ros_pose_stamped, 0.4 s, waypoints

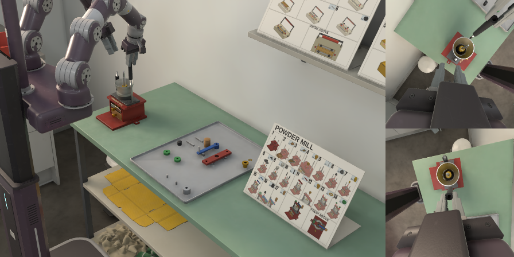R 491 95 1146, 0 28 -96, 100 0 0, 16. L 499 257 1145, 18 -36 -92, -89 -46 0, 26. Base. Camera -819 -1943 2276, 54 66 -52, 78 -63 0
right_pose: {position: {x: 0.4907, y: 0.0951, z: 1.1458}, orientation: {x: -0.700, y: -0.700, z: -0.100, w: 0.101}}
right_gripper: {position: 0.0158}
left_pose: {position: {x: 0.4990, y: 0.2566, z: 1.1450}, orientation: {x: 0.836, y: -0.509, z: 0.175, w: 0.108}}
left_gripper: {position: 0.0262}
base: {forward: 0.0000, left: 0.0000, turn_left: 0.000}

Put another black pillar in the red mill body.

right_pose: {position: {x: 0.4897, y: 0.0921, z: 1.1392}, orientation: {x: -0.701, y: -0.701, z: -0.092, w: 0.096}}
right_gripper: {position: 0.0000}
left_pose: {position: {x: 0.4991, y: 0.2567, z: 1.1449}, orientation: {x: 0.835, y: -0.510, z: 0.174, w: 0.109}}
